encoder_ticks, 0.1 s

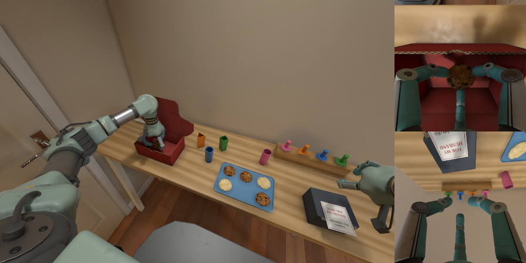R joints 58 60 -50 134 87 -116 44, 504 -300 222, 64 -6 -77, 46 83 32, 36, tips 0 -26 146, 22 13 147, -23 13 147. L joints 57 54 -55 79 108 -114 -4, 522 432 59, 0 -1 -100, -50 87 0, 48, tips 0 33 136, 27 -16 134, -28 -15 134. Torso joints 463. Base. Head 23 41. Camera 104 33 627, 69 29 -66, 39 -92 0
2703,2727,1484,3575,3036,731,2546,36,0,-26,146,22,13,147,-23,13,147,2692,2660,1424,2949,3275,753,2008,48,0,33,136,27,-16,134,-28,-15,134,463,0,0,2048,2310,2517

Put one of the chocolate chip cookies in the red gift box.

2703,2728,1484,3576,3036,731,2547,36,0,-26,147,22,13,147,-23,13,147,2640,2638,1437,2913,3205,823,1951,33,0,29,134,21,-13,131,-21,-12,131,463,0,0,2048,2310,2517
